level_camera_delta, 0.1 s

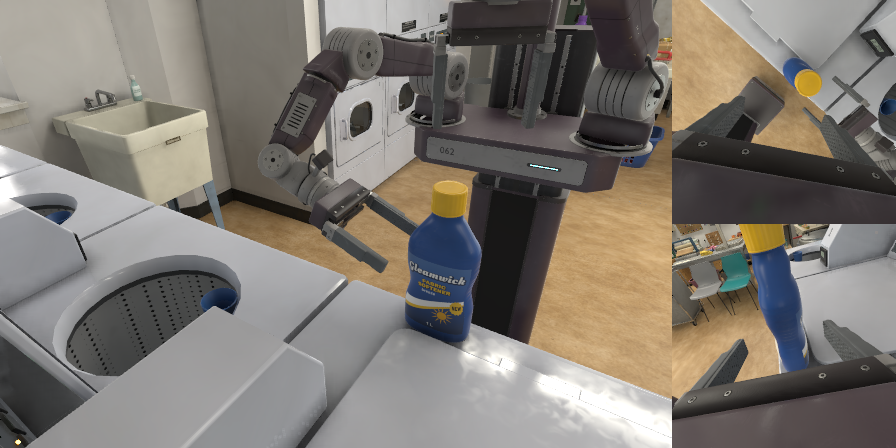R 84 390 587, 77 38 -52, -56 0 -83, 110. L 194 174 570, 0 100 0, -99 0 11, 110. Camera 512, -2 51 86, 100 4 0

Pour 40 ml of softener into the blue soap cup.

R508504495 L500500500
